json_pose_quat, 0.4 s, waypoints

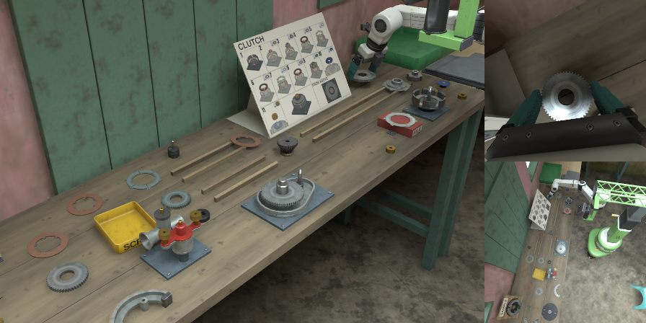R 927 -315 871, 39 -10 -91, -25 -97 0, 93. Base. Camera -58 1252 1625, 61 -59 -53, -71 -71 -2
{"arm": {"position": [0.927, -0.315, 0.871], "rotation": [0.027, 0.971, -0.121, 0.206], "gripper": 0.093}, "base": [0.000, 0.000, 0.000]}

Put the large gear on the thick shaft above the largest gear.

{"arm": {"position": [0.855, -0.275, 0.941], "rotation": [0.007, 0.978, -0.024, 0.208], "gripper": 0.054}, "base": [0.000, 0.001, 0.000]}
